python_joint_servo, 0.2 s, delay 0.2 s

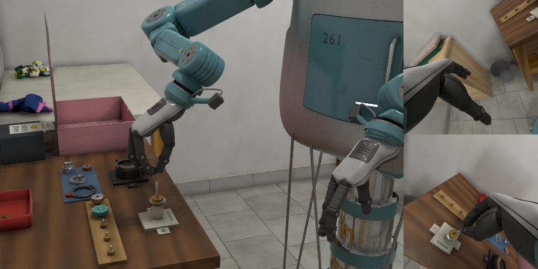R joints 52 51 -77 124 20 -91 96, 421 -229 920, 0 0 -100, 91 -40 0, 5, tips 15 34 124, 23 52 124, 6 58 125. L joints -4 25 -47 140 -19 -92 49, 280 119 900, 0 0 -100, -100 0 0, 96, tips 15 12 123, 21 -106 124, 4 -106 125. Torso joints 382. Camera 952 517 1306, -62 -71 -33, -75 66 0
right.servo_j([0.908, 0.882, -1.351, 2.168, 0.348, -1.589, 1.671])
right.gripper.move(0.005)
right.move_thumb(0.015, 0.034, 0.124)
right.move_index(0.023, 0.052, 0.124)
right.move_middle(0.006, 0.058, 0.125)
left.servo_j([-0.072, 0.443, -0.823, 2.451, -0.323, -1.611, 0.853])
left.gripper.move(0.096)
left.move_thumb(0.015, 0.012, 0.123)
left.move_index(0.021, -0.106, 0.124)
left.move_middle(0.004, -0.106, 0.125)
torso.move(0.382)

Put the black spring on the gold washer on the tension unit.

right.servo_j([0.883, 0.872, -1.374, 2.159, 0.314, -1.582, 1.694])
right.gripper.move(0.000)
right.move_thumb(0.015, 0.045, 0.121)
right.move_index(0.022, 0.049, 0.123)
right.move_middle(0.006, 0.050, 0.122)
left.servo_j([-0.071, 0.442, -0.823, 2.455, -0.323, -1.616, 0.851])
torso.move(0.381)
